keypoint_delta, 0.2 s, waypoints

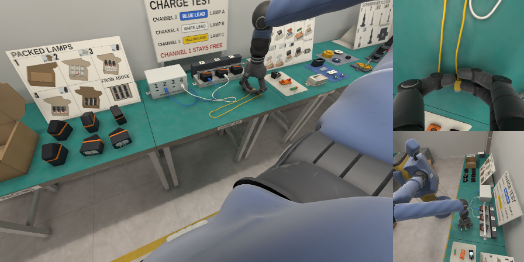R 303 512 708, 13 99 4, -65 5 75, 5, tips 0 -17 159, 15 6 160, -15 14 160. Base. Camera 517, 0 77 64, 100 0 0

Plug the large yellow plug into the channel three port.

R500484498496500506502499498t500506497i500497499m500496498 B500500500
